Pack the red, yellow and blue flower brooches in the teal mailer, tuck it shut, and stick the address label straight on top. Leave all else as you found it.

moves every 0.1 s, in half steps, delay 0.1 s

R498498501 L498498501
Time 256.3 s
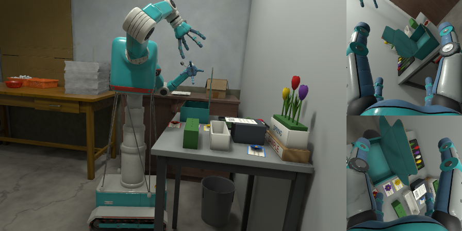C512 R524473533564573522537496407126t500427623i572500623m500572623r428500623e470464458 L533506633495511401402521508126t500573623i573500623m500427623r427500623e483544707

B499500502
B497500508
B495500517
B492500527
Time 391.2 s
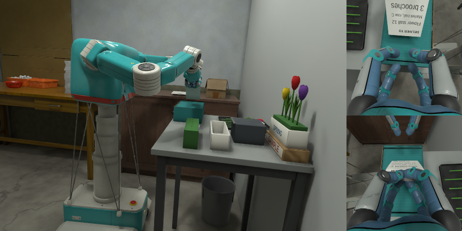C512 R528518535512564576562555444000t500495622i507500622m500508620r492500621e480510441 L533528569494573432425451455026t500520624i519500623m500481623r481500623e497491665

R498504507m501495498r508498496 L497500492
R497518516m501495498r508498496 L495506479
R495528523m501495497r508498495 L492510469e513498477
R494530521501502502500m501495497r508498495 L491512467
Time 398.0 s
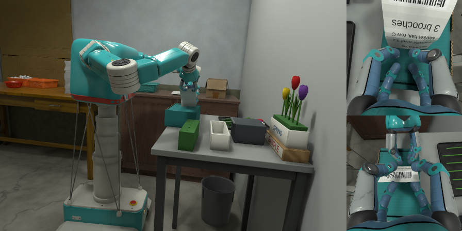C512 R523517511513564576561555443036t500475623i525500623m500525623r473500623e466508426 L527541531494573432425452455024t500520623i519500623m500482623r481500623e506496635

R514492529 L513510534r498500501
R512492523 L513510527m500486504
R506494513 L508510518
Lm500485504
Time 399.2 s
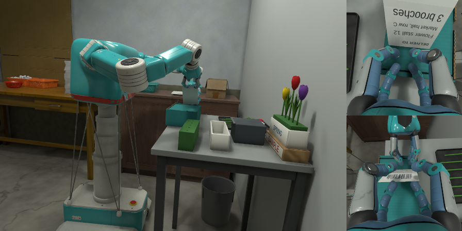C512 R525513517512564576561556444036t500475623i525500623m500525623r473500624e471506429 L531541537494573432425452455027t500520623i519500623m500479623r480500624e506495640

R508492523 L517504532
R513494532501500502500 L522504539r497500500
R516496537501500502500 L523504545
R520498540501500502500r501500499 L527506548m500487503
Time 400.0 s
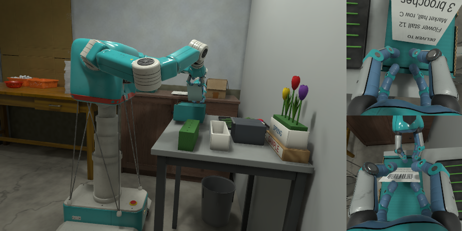C512 R532512532510564576558559443036t500475623i525500623m500525623r474500623e482505442 L540540554494573432425452455028t500520623i519500623m500479623r479500623e503497650

R517498532501500502500 L522506541
R513498527 L519504532m500488503
R511498520r499500500 L514502523m500489503r501500500
R506496513r499500501 L507502515m500492502
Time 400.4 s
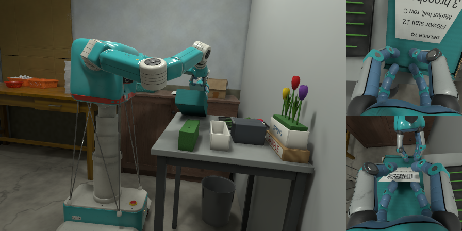C512 R536512538509564576557559444036t500475623i525500623m500525623r474500623e486505447 L544541561494573432425452454031t500520623i519500623m500475625r479500623e502498653

R503498508 L504500511m500494501
R501498504 L502500506m500497501
Lm500499500
Lm500500499
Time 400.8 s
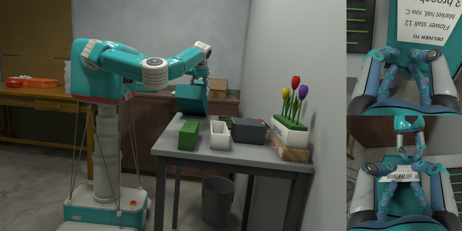C512 R537512539509564576557559444036t500475623i525500623m500525623r473500624e486505448 L545541562494573432425452454032t500520623i519500623m500474626r480500623e502498653

Lm500501499
Lm500502499
Lm500503500
R496496501 Lm500504499
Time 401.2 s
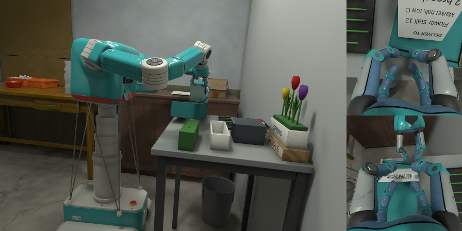C512 R537512539509564576557559444036t500475623i525500623m500525623r473500624e486505448 L545542562494573432425452454030t500520623i519500623m500476624r480500623e502498653

Rr500500499 Lm500504499
hold
hold
hold
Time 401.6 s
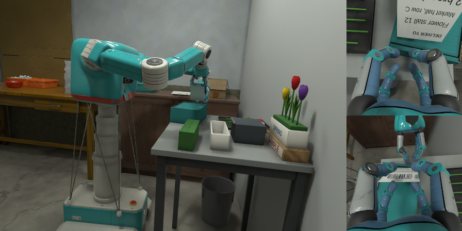C512 R536512539509564576557559444036t500475623i525500623m500525623r473500623e486505448 L545542562494573432425452454027t500520623i519500623m500479624r480500623e502498653

R494500496500502500500 L498486501
R488502489501504502500 L498474501
R485502486501506502500 L496466499500502500500
R485504486501506504500r500500501 L491462497
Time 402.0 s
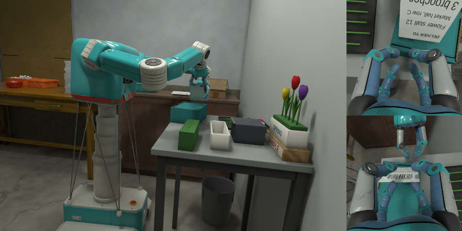C512 R535513537511564576555560442036t500475623i525500623m500525623r473500623e485505446 L545537562494573432425452455027t500520623i519500623m500480623r480500623e502496654

R485504488501506504500 L483464493500506500500
R485504486501506504500 L473470490500512500500
R485504486501506502500r501500500 L468476487500514500500
R485502486501506502500 L470480487500512500500
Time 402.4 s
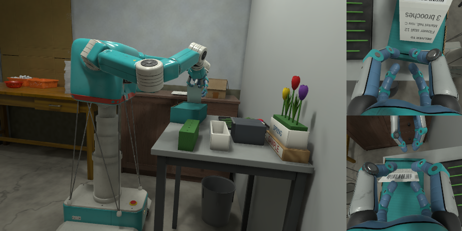C512 R532515534512564576551562440036t500475623i525500623m500525623r473500624e482507442 L540531560489573433422452460027t500520623i519500623m500480623r480500623e502493653

R488502489501504502500 L475484489500510500500
R491502492501504502500 L481488494500508500500
R494500496 L491492497
L496496499
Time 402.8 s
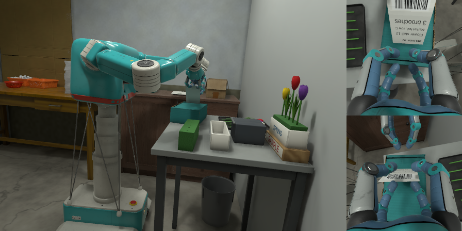C512 R530516532514563576548563439036t500475623i525500623m500525623r473500623e480507439 L536529558485573434420452465027t500520623i519500623m500480623r480500623e502493653

hold
hold
hold
R496510499 L495500491
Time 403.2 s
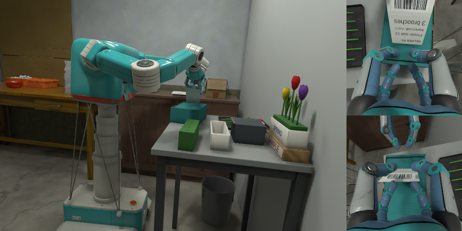C512 R530516532514563576548563439036t500475623i525500623m500525623r473500623e480507439 L536529558485573434420452465027t500520623i519500623m500480623r480500623e502493653

R495522497r500500499 L492504482
R494524487 L490506476
R494518481 L490506476
R490516478 L489508474
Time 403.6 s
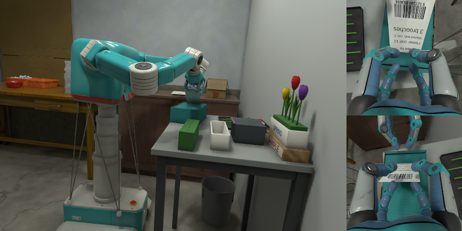C512 R529521530514563576548563439036t500475623i525500623m500525623r474500623e477510437 L535531554485573434420452465027t500520623i519500623m500480623r480500623e503494650

R490516478 L489508474
R491520480 L490508476
R492520482r500500501 L490508478e505498484
R492522484 L491508480
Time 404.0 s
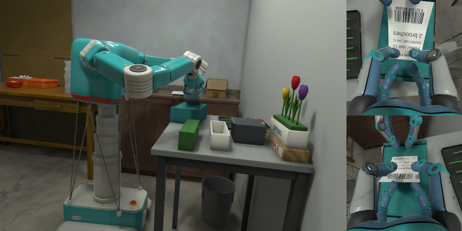C512 R528526525514563576548563439036t500475623i525500623m500525623r473500623e473512434 L533533548485573434420452465027t500520623i519500623m500480623r480500623e504494646

R495522485 L494508481
R494524487 L495510485
R494524489 L494512487
R495526491 L494512487
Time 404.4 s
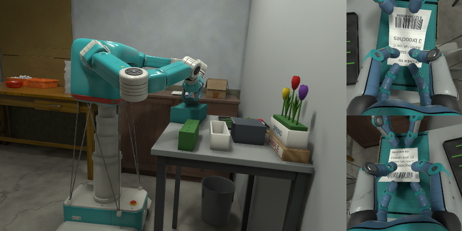C512 R527531522514563576548563439036t500475623i525500623m500525623r473500623e470515432 L532536545485573434420452465027t500520623i519500623m500480623r480500623e505495644

R495526491 L494512487
R496526493 L494512489
R496522495 L495510491
R497514499 L496504495
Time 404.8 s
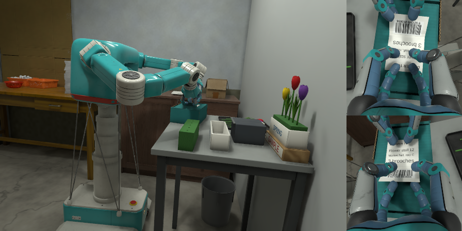C512 R526537521514563576548563439036t500475623i525500623m500525623r473500623e468518431 L531539542485573434420452465027t500520623i519500623m500480623r480500623e505497642

hold
R498498501
hold
Rr499500499
L499502504
L500508506
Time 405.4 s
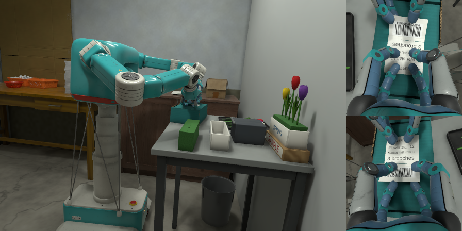C512 R526538521514563576548563439036t500475623i525500623m500525623r473500623e467518431 L531539542485573434420452465027t500520623i519500623m500480623r480500623e505497642

L499510504
Rm500500501 L500508500
L497510499
Rr499500501 L497512499
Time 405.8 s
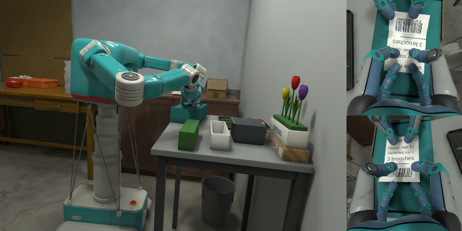C512 R526538521514563576548563439036t500475623i525500623m500525623r473500622e467518431 L531541543485573433420452465024t500520623i519500623m500482622r481500623e505498642

L497512499
Lm500496502r497500501
Rr499500501 L493510492m500495503
Rm500500499 L490510484m500494503r495500502
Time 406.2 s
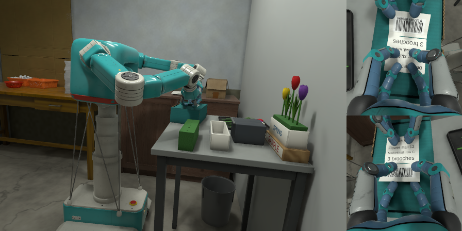C512 R526538521514563576548563439036t500475623i525500623m500525624r473500623e467518431 L531542542486573433420452464022t500520623i519500623m500485621r484500622e505498642

R499498498 L490510476m500492503
L489510474r493500503
L489510472m500490504
L489510472m500489504r492500503
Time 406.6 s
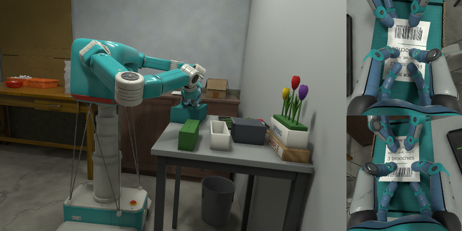C512 R526538521514563576548563439036t500475623i525500623m500524623r473500623e467518431 L530542538486573433420452464022t500520623i519500623m500485621r484500622e506498638

R499496498 L489510472m500488504
L488510477m500488504r491500504
R499498498 L490510484m500488504
Lm500488504r491500503
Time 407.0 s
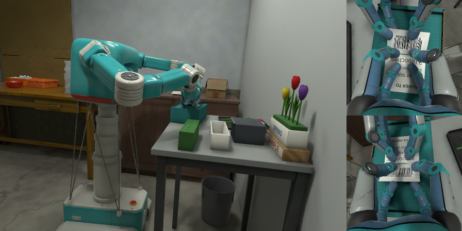C512 R526538521514563576548563439036t500475623i525500623m500524623r473500624e467518431 L528541534486573433420452464024t500520623i519500623m500482622r482500623e506498635

Lm500488504r491500503
Lm500487504
hold
Lm500487505r491500503
Lm500486505r490500503
Rr500500499
hold
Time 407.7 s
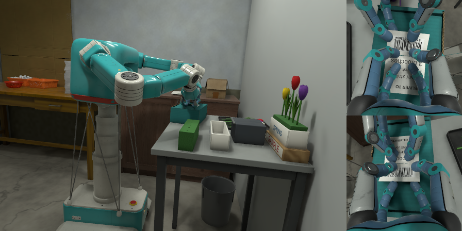C512 R526538521514563576548563439036t500475623i525500623m500524623r473500623e467518431 L528541533486573433420452464024t500520623i519500623m500482623r481500623e506498635

Lm500485505
Rr501500500
Rr502500500
R501498497496498501500 Lm500485504
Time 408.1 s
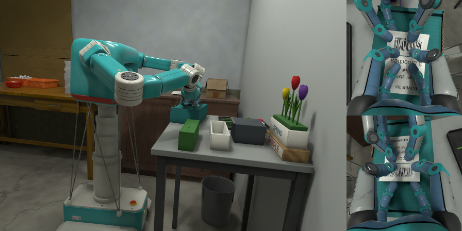C512 R526538521514563576548563439036t500475623i525500623m500524623r474500623e467518431 L528541533486573433420452464025t500520623i519500623m500482623r480500623e506498635

R501498497491498503500 Lm500484504r491500503
R500498500485500505500
R500498500481502506500
R499498498479500507500
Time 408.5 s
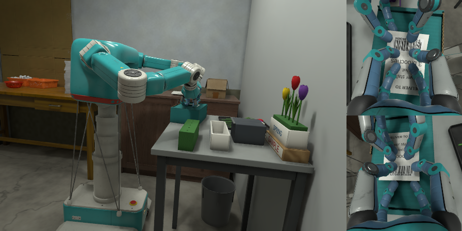C512 R526538520511571569546558433036t500475623i525500623m500524623r475500623e471514432 L528541533486573433420452464025t500520623i519500623m500481623r480500623e506498635

R501498497477500508500 Lm500484504
R499500498479500507500
R499500498481500506500 Lm500483504
R499498496483500506500
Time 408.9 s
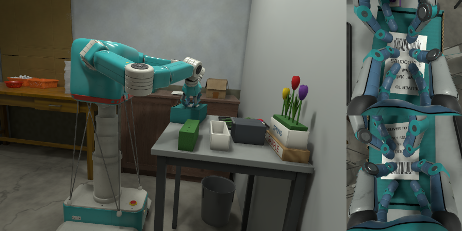C512 R526539519507582557544549424036t500475623i525500623m500524623r475500623e476509435 L528541533486573433420452464025t500520623i519500623m500481623r480500623e506498635

R498498494486500503500
R497498492492500501500
R499498490496500501500
L497516499m500483504
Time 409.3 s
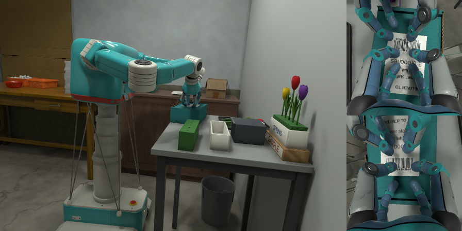C512 R526539518506586551543544421036t500475623i525500623m500524623r475500623e477507436 L528541533486573433420452465025t500520623i519500623m500481623r480500623e506498635

hold
hold
R494492483503500497500 L494514489
R489488466508500493500 L490514478m500482504
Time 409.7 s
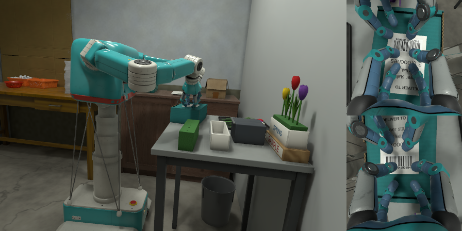C512 R525538517507586551543544421036t500475623i525500623m500524623r475500623e476507435 L528541533486573433420452464026t500520623i519500623m500480623r479500624e506498634

R482490451511500488500 L487514468m500483504r492500502
R477496444510498486500 L487516466r494500502
R474506441512498485500 L487516466
R473516439513498487500 L484516465m500486503r496500501
